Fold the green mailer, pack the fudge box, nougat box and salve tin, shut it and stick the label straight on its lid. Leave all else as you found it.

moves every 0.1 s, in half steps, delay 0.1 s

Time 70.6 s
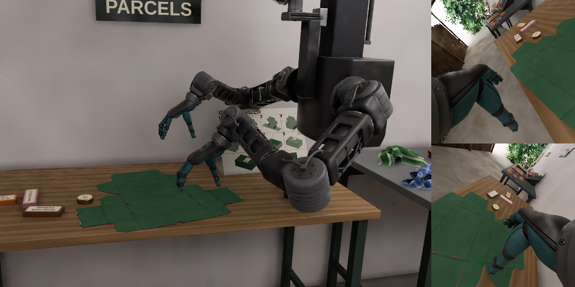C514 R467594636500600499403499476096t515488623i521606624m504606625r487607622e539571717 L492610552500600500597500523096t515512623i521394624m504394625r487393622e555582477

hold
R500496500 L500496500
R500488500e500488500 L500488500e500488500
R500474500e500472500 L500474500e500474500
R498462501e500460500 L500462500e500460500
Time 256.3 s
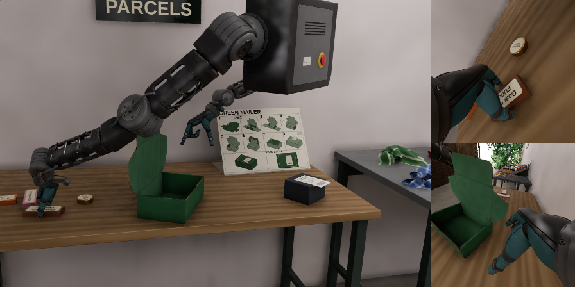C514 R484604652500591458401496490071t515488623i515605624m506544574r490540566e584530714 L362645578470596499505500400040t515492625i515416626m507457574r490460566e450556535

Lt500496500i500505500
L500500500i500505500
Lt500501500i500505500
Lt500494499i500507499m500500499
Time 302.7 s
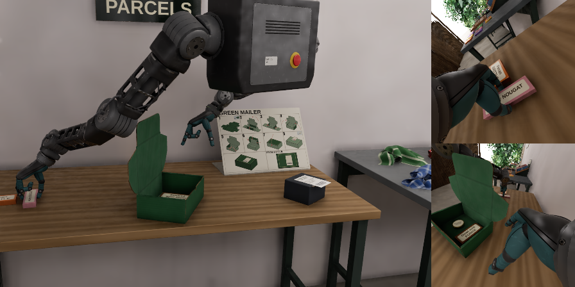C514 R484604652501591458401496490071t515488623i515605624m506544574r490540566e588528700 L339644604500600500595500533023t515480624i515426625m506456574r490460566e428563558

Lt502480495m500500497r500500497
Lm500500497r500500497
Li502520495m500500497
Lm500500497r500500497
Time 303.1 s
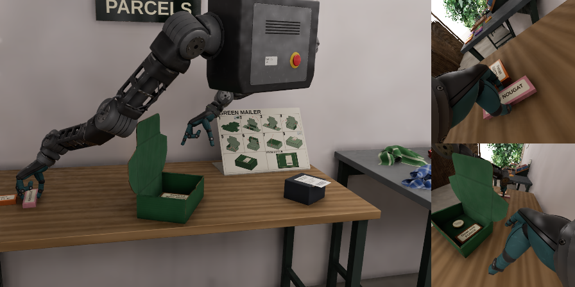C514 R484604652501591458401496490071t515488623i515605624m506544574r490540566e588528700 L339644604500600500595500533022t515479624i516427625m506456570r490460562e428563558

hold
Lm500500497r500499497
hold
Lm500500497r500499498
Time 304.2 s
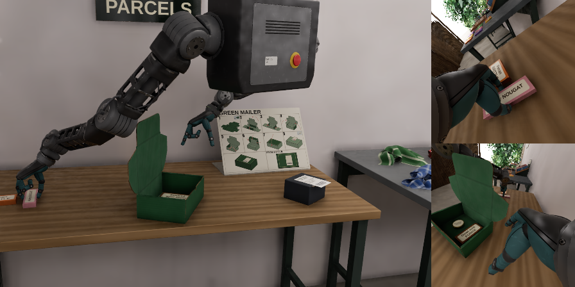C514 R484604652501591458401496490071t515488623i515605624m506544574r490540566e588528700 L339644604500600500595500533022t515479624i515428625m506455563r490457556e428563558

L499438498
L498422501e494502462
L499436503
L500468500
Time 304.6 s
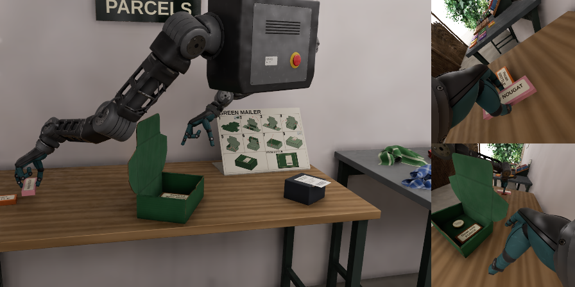C514 R484604652501591458401496490071t515488623i515605624m506544574r490540566e588528700 L339631604499600500595501533022t515479624i515428625m506455563r490457556e429564552

hold
hold
hold
hold
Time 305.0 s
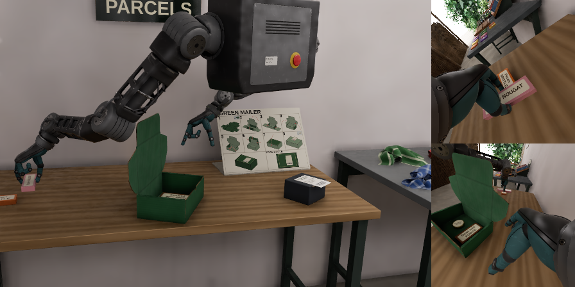C514 R484604652501591458401496490071t515488623i515605624m506544574r490540566e588528700 L339629604500600500595500533022t515479624i515428625m506455563r490457556e428564550

hold
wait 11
L509458489
L523422473500502500500
L544426448500504500500
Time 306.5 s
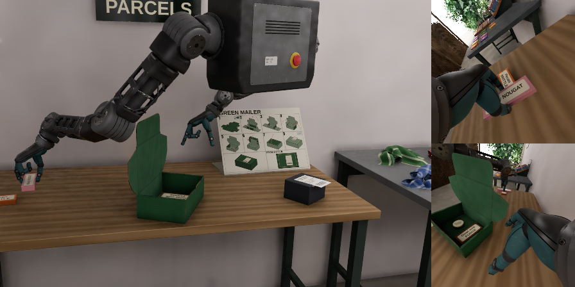C514 R484604653501591458401496490071t515488623i515605624m506544574r490540566e588528700 L340627604500600500594500533022t515479624i515428625m506455563r490457556e428564548

L563458431500506500500
L576482418499508498500
L577494415499510498500e544500380
L577498413499510498500
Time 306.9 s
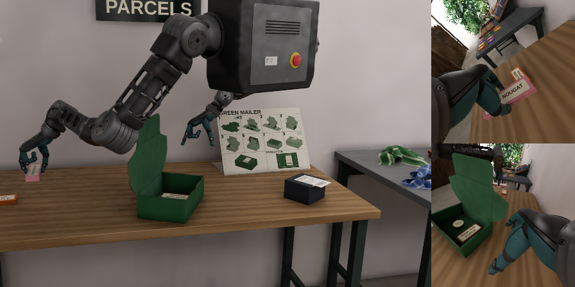C514 R484604652501591458401496490071t515488623i515605624m506544574r490540566e588528700 L351616591499600500596501529022t515479624i515428625m506455563r490457556e435567528

L577498413499508498500
L579498415499508498500
L580498419500508500500
L583498420500508500500e570466405
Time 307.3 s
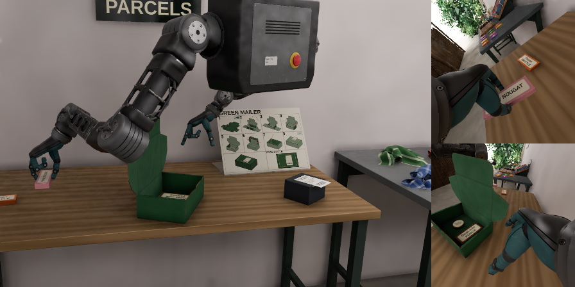C514 R484604652501591458401496490071t515488623i515605624m506544574r490540566e588528700 L367615573500600500597500523022t515479624i515428625m506455563r490457556e446565505

L586498423499508498500e574460410
L591498430499508498500e579456421
L587500439499508498500e579458434
L558500464e552472460
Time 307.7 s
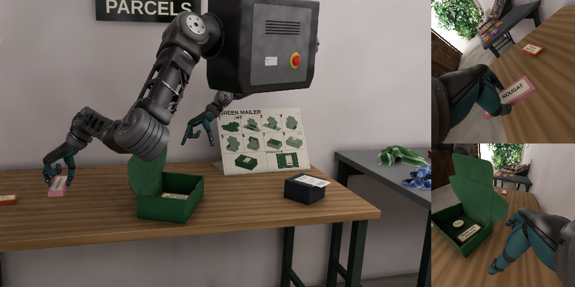C514 R484604652501591458401496490071t515488623i515605624m506544574r490540566e588528700 L385615557500600500598500517022t515479624i515428625m506455563r490457556e462557486

L521500487500502500500
L498498501
hold
hold
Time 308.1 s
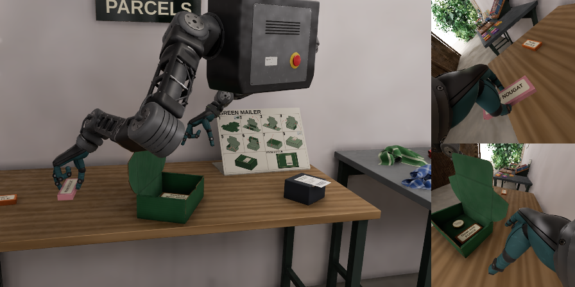C514 R484604653501591458401496490071t515488623i515605624m506544574r490540566e589528700 L392615552500600500599500515022t515479624i515428625m506455563r490457556e469553481

hold
hold
hold
L497500503 B499499501
R498500501 L496500506 B499498503
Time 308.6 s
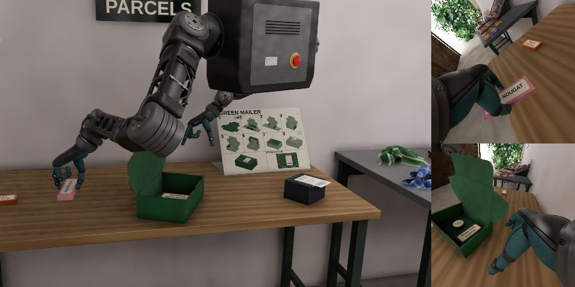C514 R484604652501591458401496490071t515488623i515605624m506544574r490540566e589528700 L392615552500600500599500515022t515479624i515428625m506455563r490457556e469553481

R499500503500502500500 L494500506500502500500 B499497504
L490500509 B498497505
R499500503500504500500 L487500511500504500500 B498496506
R498500501 L487500511 B498495508
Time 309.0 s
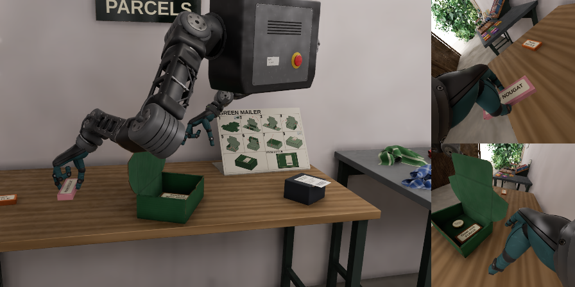C514 R484604652501591458401496489071t515488623i515605624m506544574r490540566e588528700 L392615552500600500599500515022t515479624i515428625m506455563r490457556e469554481

R496500506500504500500 L483498518500504500500 B497494509
R496500506500504500500 L481498519500504500500 B496493511
R497500503500504500500 L479500520500504500500 B496492512
R496500506500506500500 L478500522500506500500 B495492513
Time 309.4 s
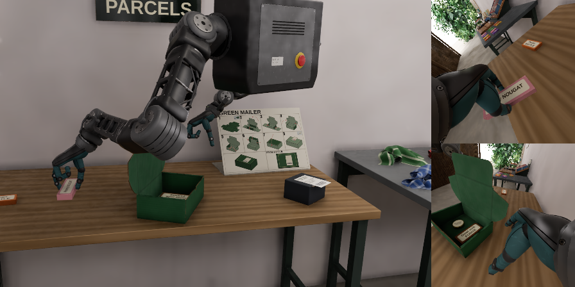C514 R484605652501591458401496489071t515488623i515605624m506544574r490540566e588528703 L392615552500600500599500515022t515479624i515428625m506455563r490457556e470555482

R494500506500506500500 L475498525500506500500e468502513 B494491514
R495500504500506500500 L472498524500506500500e465502514 B494490515
R494500508500506500500 L471500528500506500500 B494489516
R493500511500508500500 L469500533500506500500 B494489517
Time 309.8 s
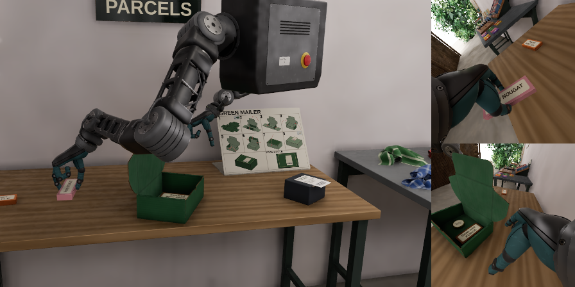C514 R484604652501591458401496489071t515488623i515605624m506544574r490540566e587528705 L392615552500600500599500515022t515479624i515428625m506455563r490457556e472556483

R492500509500508500500 L467498534500508500500 B493489518
R492500509500508500500 L465498535501508502500 B492488519
R493500511500508500500 L465500535501508502500 B492487520
R492500513500508500500 L465500539500508500500e460504526 B491487520
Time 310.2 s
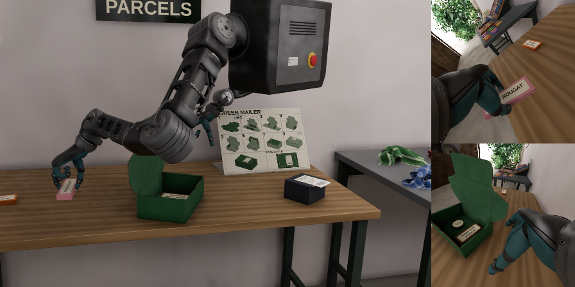C514 R484605652501591458401496490071t515488623i515605624m506544574r490540566e586529709 L392615552500600500599500515022t515479624i515428625m506455563r490457556e475558486

R490500516501508502500 L461498540500508500500e456504527 B491487521
R489500510500508500500 L458498537500508500500e458506531 B490487522
R490500516500510500500 L458500545502510499500 B490487523
R490500516500510500500 L458498545500510500500 B490486522
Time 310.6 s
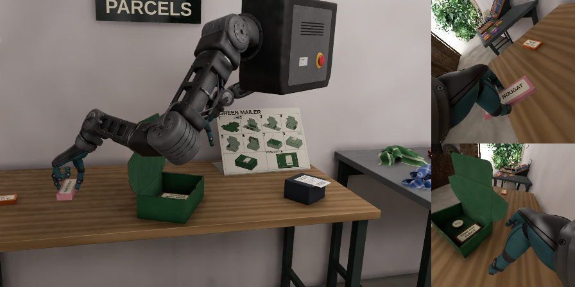C514 R484604652501591458401496490071t515488623i515605624m506544574r490540566e585529712 L392615553500600500599500515022t515479624i515428625m506455563r490457556e478560489

R491500518500510500500 L456498546500508500500 B489486523
R489498518500510500500 L457500548500508500500 B488486523
R490500514500510500500 L458500545501510502500 B488486524
R489500518502508499500 L456500551501510502500 B488487523
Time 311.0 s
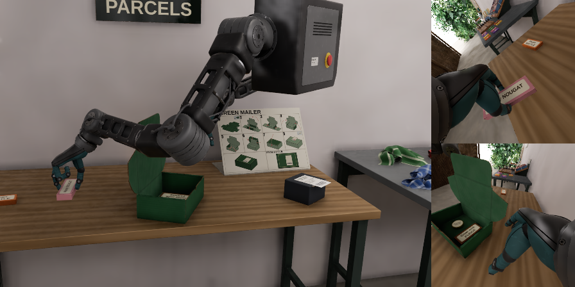C514 R484604653501590457401496490071t515488623i515605624m506544574r490540566e584530716 L392615553501600500599499515022t515479624i515428625m506455563r490457556e483562494

R487500519501508502500 L456498551500510500500 B488487523
R487500519501510502500 L455498549500510500500 B488487523
R490500520500510500500 L456498551500510500500e460498545 B487487524
R490500520500510500500 L458500550500508500500e460496545 B487487524
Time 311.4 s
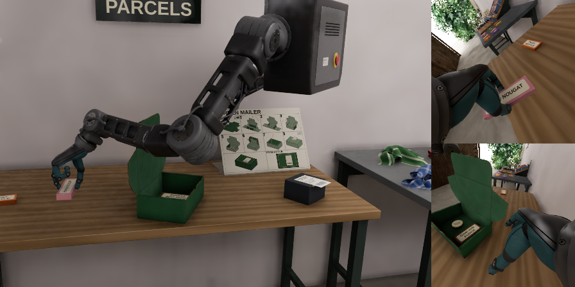C514 R484604653500591458401496490071t515488623i515605624m506544574r490540566e582531718 L392615553500600500599500514022t515479624i515428625m506455563r490457556e488563500

R487500519500510500500 L457500548501508502500 B488488523
R488500521500510500500 L458500550501508502500 B488489522
R490500520500508500500 L458498550500510500500 B487489522
R490500520500508500500 L459498547500508500500 B487489521
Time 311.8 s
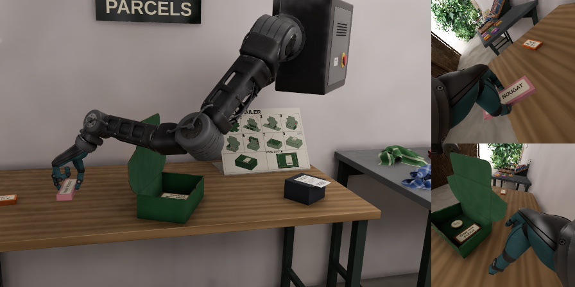C514 R484604653501591458401496490071t515488623i515605624m506544574r490540566e581531721 L391615553500600500599500515022t515479624i515428625m506455563r490457556e493563506

R490500522500508500500 L461500549500508500500 B488489521
R490500520500508500500 L461500549501508502500 B488490520
R488498521500508500500 L462498544501508502500 B488491519
R490500516500508500500 L467500540500508500500 B489492518
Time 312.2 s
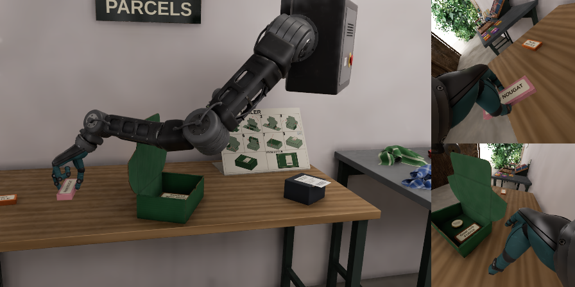C514 R484604653501591458401496490071t515488623i515605624m506544574r490540566e580531723 L392615554500600500599500515022t515479624i515428625m506455563r490457556e497561513

R492500520501508502500 L468498542500508500500 B490492518
R490500520501506502500 L465496541500506500500 B490493517
R491500518500506500500 L470498535500506500500 B490493516
R492500515500506500500 L473500534500506500500 B491494514
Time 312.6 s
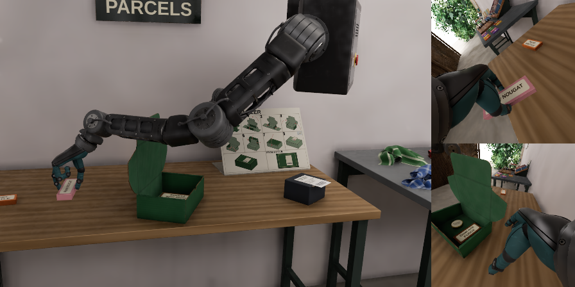C514 R484604653500591458401496490071t515488623i515605624m506544574r490540566e580531724 L392615553500600500599500514022t515479624i515428625m506455563r490457556e499558519

R493500517500506500500 L475500533501504502500 B492495513
R494500515500506500500 L475498532501504502500 B493495512
R495500510 L477498525500504500500 B493495511
R496500512500504500500 L481500525500504500500 B493496510
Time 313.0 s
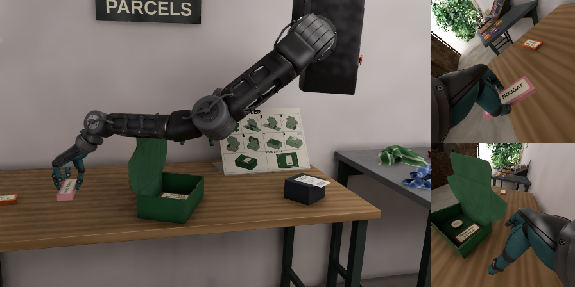C514 R484604653500591458401496490071t515488623i515605624m506544574r490540566e579531725 L392615553500600500599500515022t515479624i515428625m506455563r490457556e501554525

R495500510 L485500520500504500500 B494497508
R496500508500502500500 L488500515 B496497507
R496498506500502500500 L488498515500502500500 B497498506
R496498506 L490498514 B497499505
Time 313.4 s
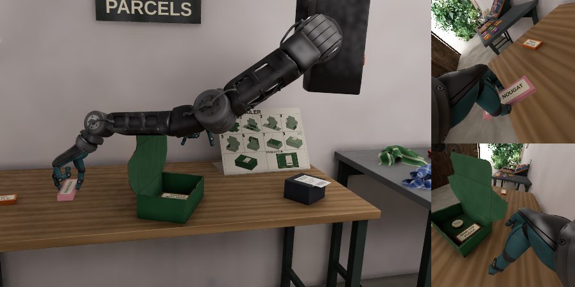C514 R484604653501591458401496490071t515488623i515605624m506544574r490540566e579531725 L392615553500600500599500515022t515479624i515428625m506455563r490457556e502551529

R499502503500502500500 L493498504
L497500503 B499499501
hold
hold
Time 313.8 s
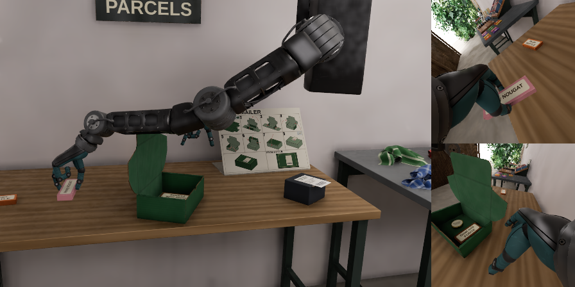C514 R484605653500591458401496490071t515488623i515605624m506544574r490540566e579531725 L392615553500600500599500515022t515479624i515428625m506455563r490457556e501549530

hold
hold
hold
hold
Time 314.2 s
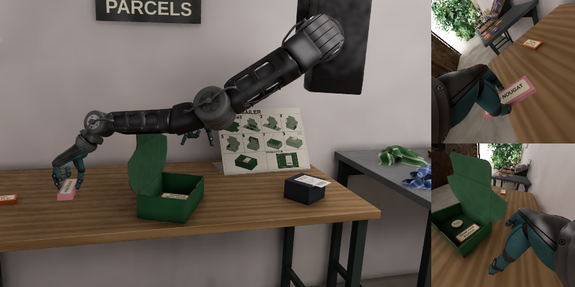C514 R484605653500591458401496490071t515488623i515605624m506544574r490540566e579531725 L392615553500600500599500515022t515479624i515428625m506455563r490457556e501549530

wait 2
L500498500
R500498500e501506504 Le501512496
Re504512505 Le501522491
Re504516507 Le503530489
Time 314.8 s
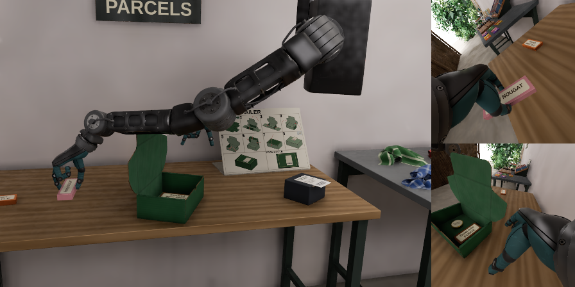C514 R484604653500591458401496490071t515488623i515605624m506544574r490540566e579531725 L392615553500600500599500515022t515479624i515428625m506455563r490457556e502550530

Re504518507 Le502534487
Re504522507 Le500538487
Re504524507 Le500540487
Re504524507 Le499538490
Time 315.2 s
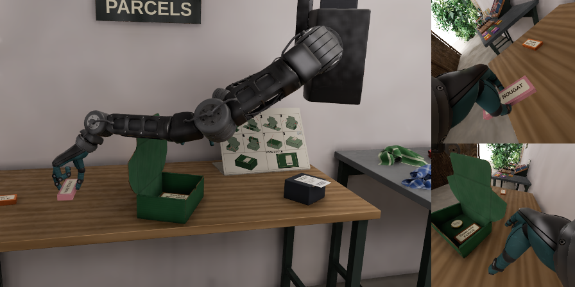C514 R484604653500591458401496490071t515488623i515605624m506544574r490540566e580535727 L392615553500600500599500515022t515479624i515428625m506455563r490457556e502557528

Re504524507 Le497536491
Re502524506 L498498501e497536491
Re502524506 Le497534492
R499500498e501520504 Le498528494
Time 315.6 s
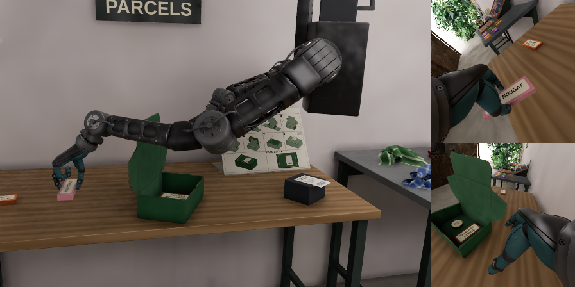C514 R484604653500591458401496490071t515488623i515605624m506544574r490540566e581540728 L392615553500600500599500515022t515479624i515428625m506455563r490457556e502565525

Re501516502 Le499520496
L500500500
Re501506502 Le499508498
hold
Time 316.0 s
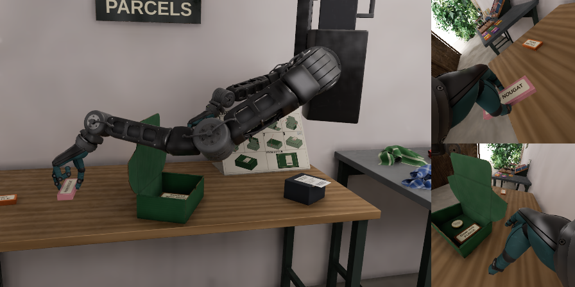C514 R484604653500591458401496490071t515488623i515605624m506544574r490540566e581544729 L392615553500600500599500515022t515479624i515428625m506455563r490457556e501569525

hold
hold
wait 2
R500502500
L518500490500502500500
